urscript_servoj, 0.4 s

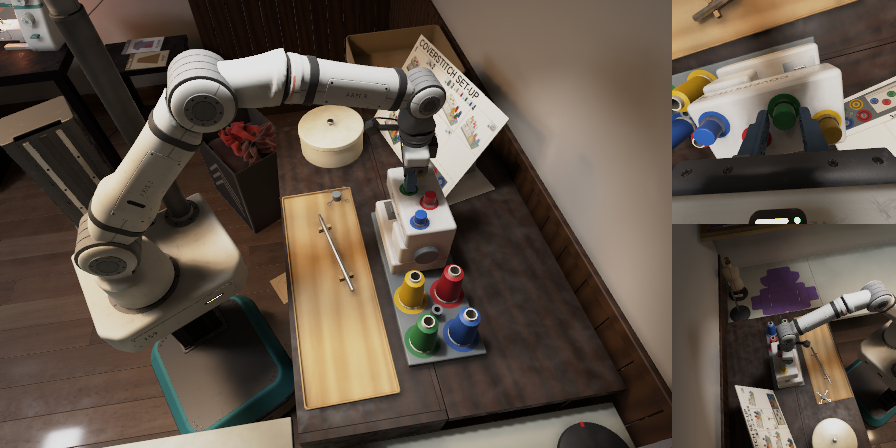R joints -69 38 71 0 71 -165, 285 597 1092, 0 0 -100, -81 59 0, 33. Torso joints 537. Base. Camera 721 135 1762, -52 31 -80, 57 82 -5
servoj([-1.2097, 0.6635, 1.2375, 0.0005, 1.2427, -2.8733])
rq_move(178)
set_torso([0.537])
set_base([0.000, 0.000, 0.0000])

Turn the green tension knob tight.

servoj([-1.2098, 0.6640, 1.2372, 0.0005, 1.2426, -2.8645])
rq_move(255)
